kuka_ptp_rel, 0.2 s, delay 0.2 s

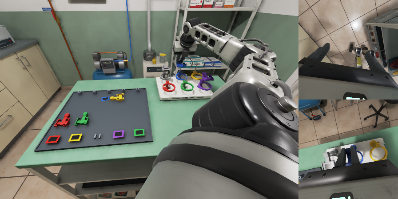R joints 115 96 -103 69 73 -76 23, 339 -741 1005, 28 -34 -90, -78 -63 -1, 15. L joints -30 124 33 98 118 -84 25, 420 358 1068, 0 0 -100, 0 -100 0, 110. Torso joints 400. Base. Head -55 40. Camera 89 -70 1283, 44 -63 -64, -82 -57 0

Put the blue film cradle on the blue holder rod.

R: PTP_REL {A1 -0.32, A2 0.40, A3 -0.33, A4 -0.03, A5 0.26, A6 0.72, A7 -0.23}
R: GRIP(0.3)
